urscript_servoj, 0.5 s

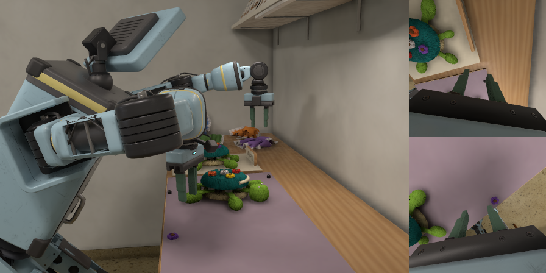R joints 139 50 -99 135 -80 85 116, 371 -185 114, 1 0 -100, -52 -85 0, 43. L joints 135 29 -92 41 94 -101 -105, 677 354 192, 0 -1 -100, 89 -46 1, 39. Torso joints 323. Base. Camera 353 -1102 440, 7 98 -19, 100 -8 -3
servoj([2.4331, 0.8669, -1.7224, 2.3520, -1.3958, 1.4921, 2.0167]) # right
rq_move(155) # right
servoj([2.3539, 0.5103, -1.5985, 0.7138, 1.6458, -1.7591, -1.8373]) # left
rq_move(165) # left
set_torso([0.323])
set_base([0.000, 0.000, 0.0000])

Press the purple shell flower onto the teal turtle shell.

servoj([2.3457, 0.9911, -1.8193, 2.4239, -1.5604, 1.4361, 2.1561]) # right
servoj([2.3558, 0.5108, -1.5985, 0.7160, 1.6456, -1.7605, -1.8358]) # left
set_torso([0.322])
